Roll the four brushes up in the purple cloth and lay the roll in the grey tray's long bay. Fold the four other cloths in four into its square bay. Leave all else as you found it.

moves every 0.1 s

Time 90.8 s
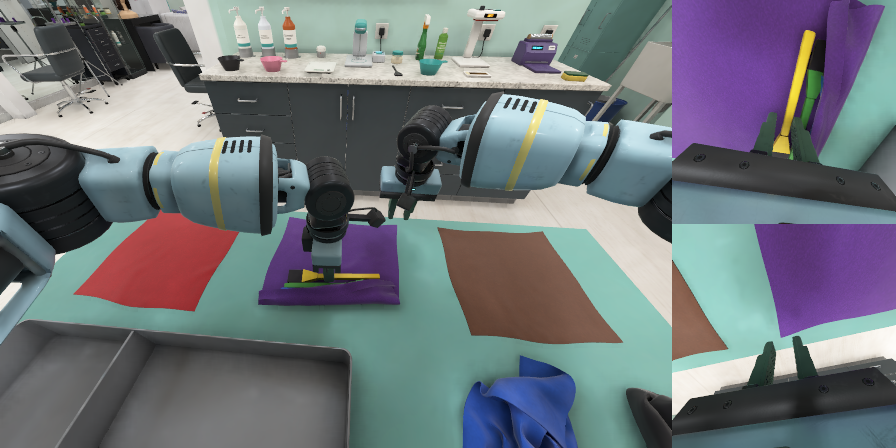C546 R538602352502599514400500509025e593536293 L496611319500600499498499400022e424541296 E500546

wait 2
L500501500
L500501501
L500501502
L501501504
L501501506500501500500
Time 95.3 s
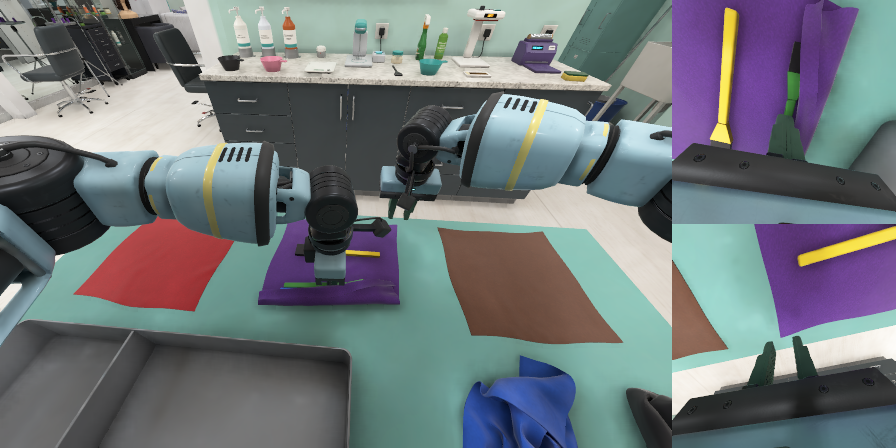C546 R538602352502599514400500509025e593536293 L498611313500600501499501400000e424541296 E500546

hold
L500502500
hold
L500501500
L500501501
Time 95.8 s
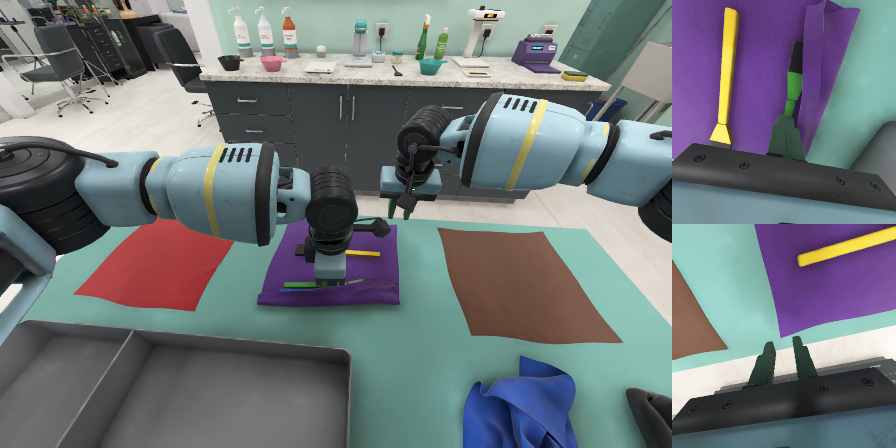C546 R538602352502599514400500509025e593536293 L498611314500600501499501400000e424541296 E500546

L500501503
L500501504500501500500
L501501506
L501501508500501500500
L501501509500501500500
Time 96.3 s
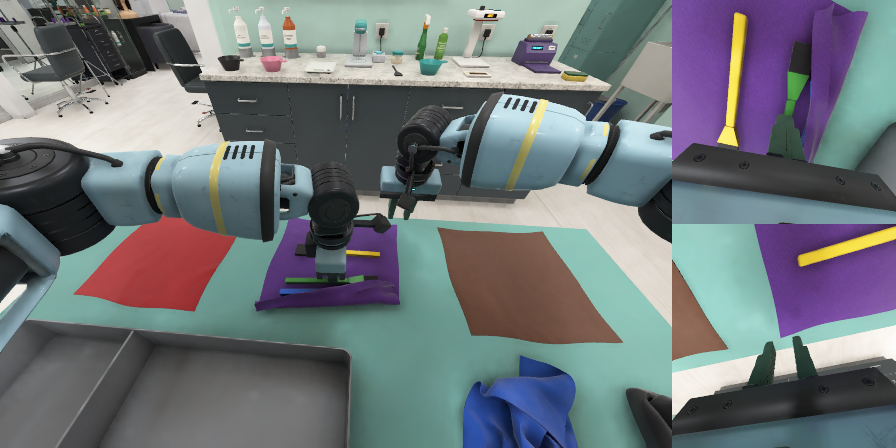C546 R538602352502599514400500509025e593536293 L498611317500600500497500400000e425542296 E500546

L501501509500502500500
L501501510
L501501510501502500500
L501501510
L501501509500502499500
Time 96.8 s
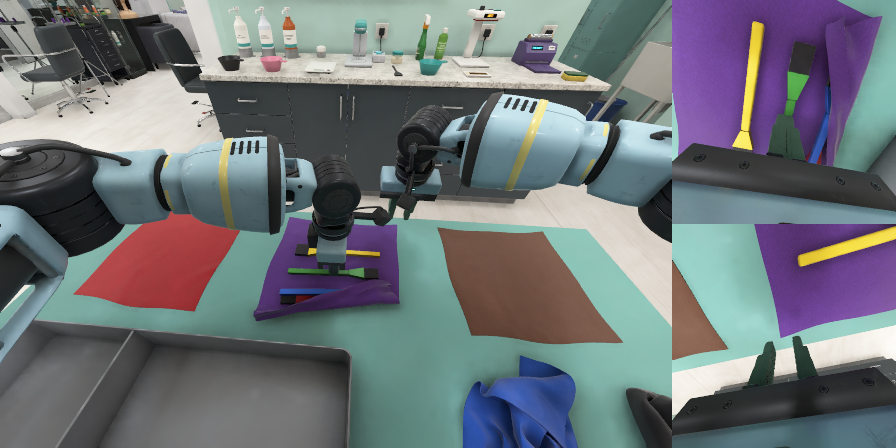C546 R538602352502599514400500509025e593536293 L499611322500600501494501400000e426542297 E500546

L501501510
L501501510500501500500
L501501510
L501501509500502500500
L501501508
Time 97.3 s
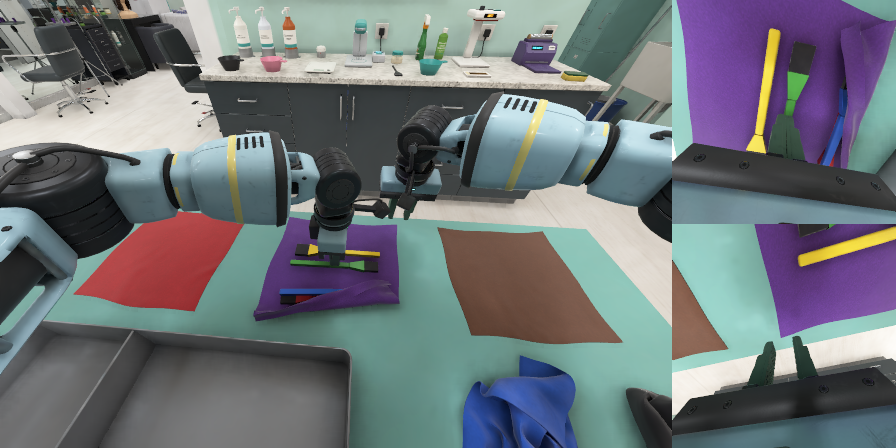C546 R538602352502599514400500509025e593536293 L499611326500600500491500400000e428543297 E500546

L501501507
L501501506501501500500
L501501504
hold
hold
hold
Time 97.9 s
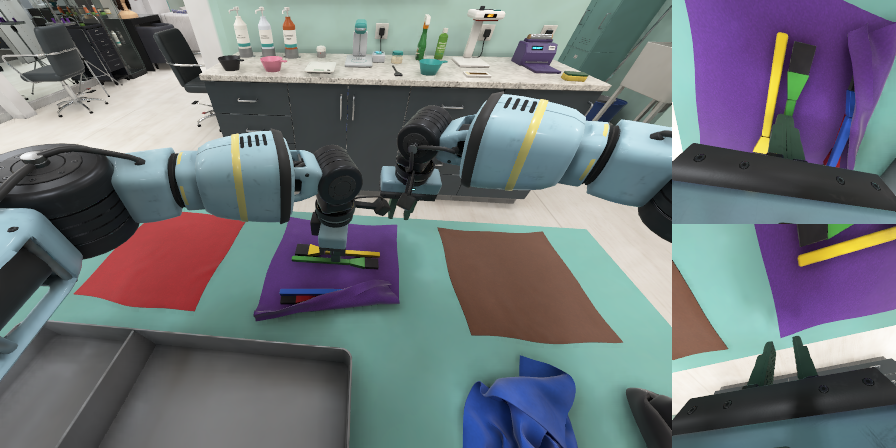C546 R538602352502599514400500509025e593536293 L499611328500600501490501400000e429544297 E500546

L500493500
L499486498500500500509
L496485488500498500500
L493489476499496500509
L491492470499496500500
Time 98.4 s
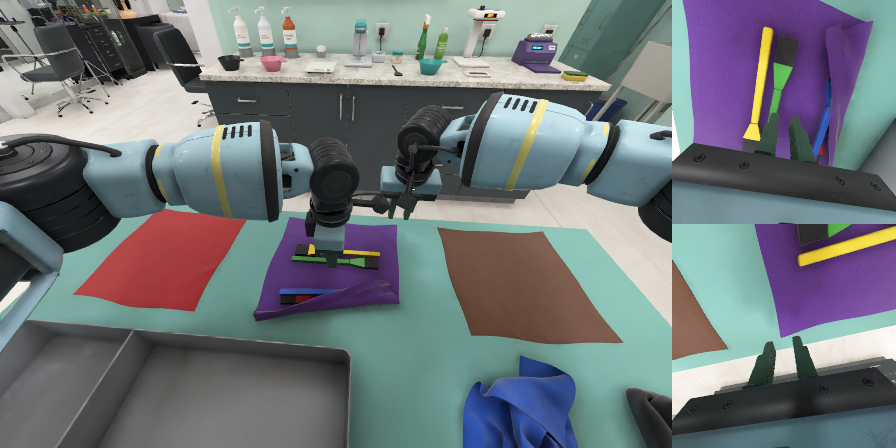C546 R538602352502599514400500509025e593536293 L497605322500600500494500400016e426541297 E500546

L491495469500496500504e484493497
L492499471500497500500e486494497
L493501475499497500500e490498498
L494502482e491499498
L496503488
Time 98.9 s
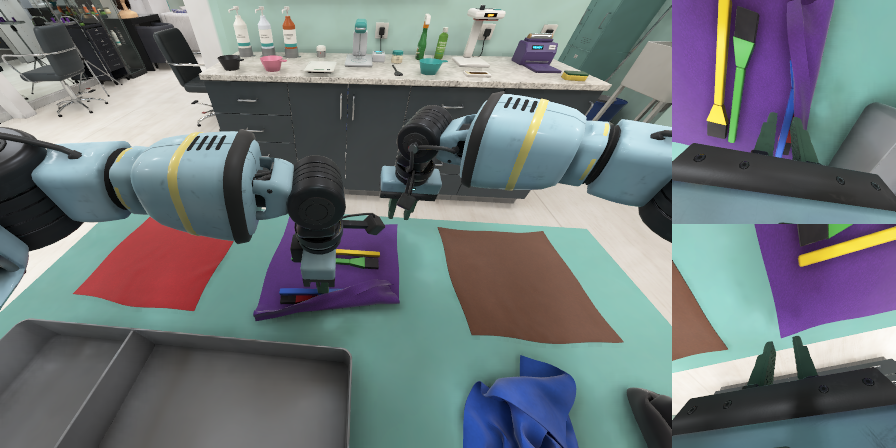C546 R538602352502599514400500509025e593536293 L494605309501600500499500400020e419539295 E500546

L499502494500499500500
L500502497
hold
hold
L497500500
L493500500
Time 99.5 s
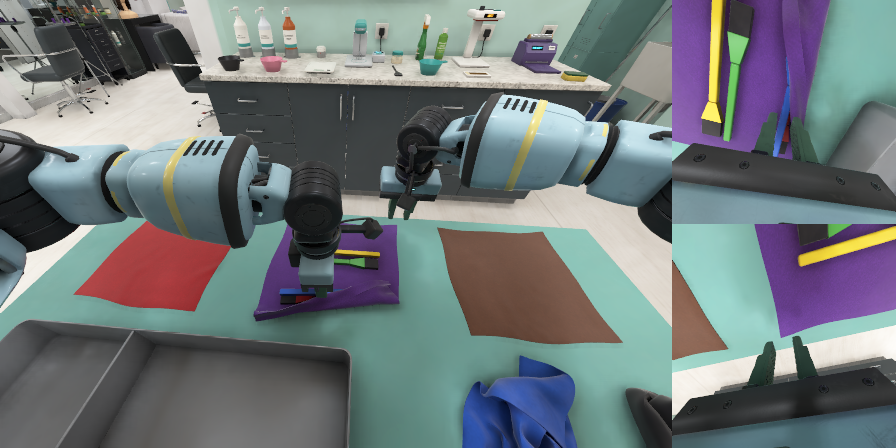C546 R538602352502599514400500509025e593536293 L493605308500600500500500400020e418539295 E500546

L489500500500501501500
L487501500
L488503499
L490506499
L494508500
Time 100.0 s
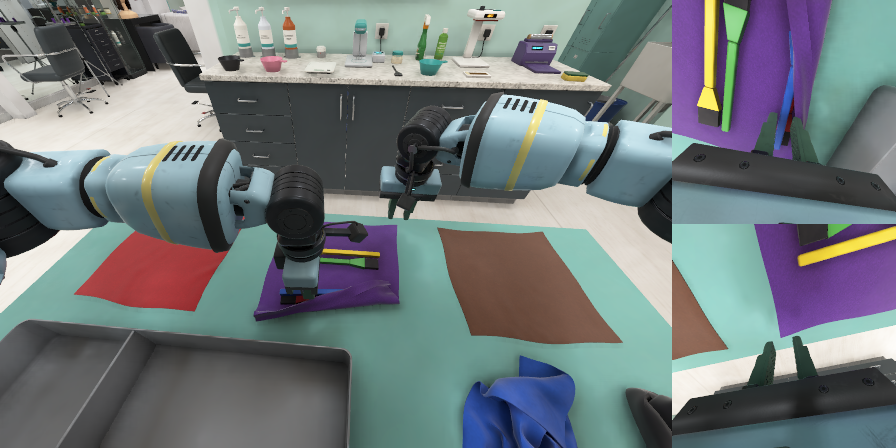C546 R538602352502599514400500509025e593536293 L487607307500600500499500400020e413540293 E500546

L498509500
L500508500
L501506500
hold
L500501500
